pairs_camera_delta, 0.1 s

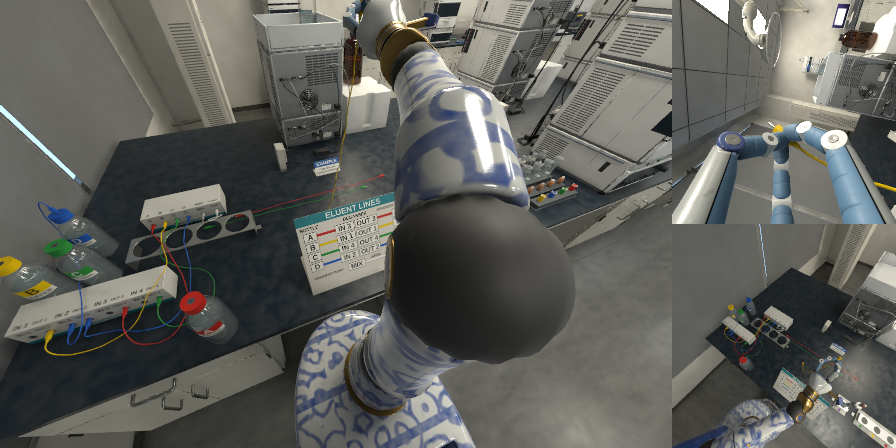R 55 -438 453, -26 -85 47, -39 53 75, 0, tips 0 -3 138, 10 2 143, -11 2 143. Base. Camera 797, 0 -66 -75

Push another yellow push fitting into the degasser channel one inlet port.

position x=-1 y=-2 z=+4 rotation rx=-0.1 ry=+0.0 rz=+0.0 grip=+20 thumb thumb_x=+0 thumb_y=+11 thumb_z=-8 index index_x=-30 index_y=-13 index_z=-26 middle middle_x=+29 middle_y=-13 middle_z=-26 | base forward=+0 left=+4 turn_left=+0.0
